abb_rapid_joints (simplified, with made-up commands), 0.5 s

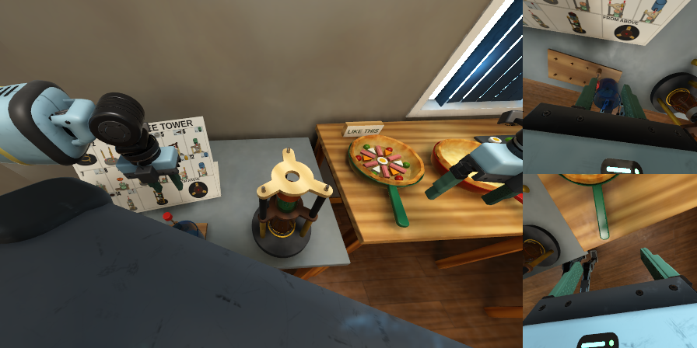R joints 125 56 -96 104 -81 93 -145, 484 -300 1042, 0 0 -100, 24 -97 0, 104. L joints 138 83 -120 137 89 -85 82, 325 351 965, 0 0 -100, 47 -88 0, 44. Torso joints 448. Base. Head 20 52. Camera 162 27 1355, 58 21 -78, 34 -94 0
T_ROB_R: MoveAbsJ [124.9,55.6,-96.0,104.1,-81.4,93.0,-145.5], v10, fine, tool0;
T_ROB_R: g_MoveTo 104.1;
T_ROB_L: MoveAbsJ [137.9,82.7,-119.9,137.1,89.1,-85.0,81.7], v10, fine, tool0;
T_ROB_L: g_MoveTo 44.2;
Set_torso [447.8];
Set_base [0.0,0.0,0.0];
Set_head [20.1,51.6];

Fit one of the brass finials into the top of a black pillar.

T_ROB_R: MoveAbsJ [124.7,55.6,-96.1,103.4,-81.5,92.8,-146.2], v300, fine, tool0;
T_ROB_L: MoveAbsJ [137.8,81.7,-120.0,136.8,89.3,-84.7,82.2], v300, fine, tool0;
Set_base [-43.2,31.3,8.4];
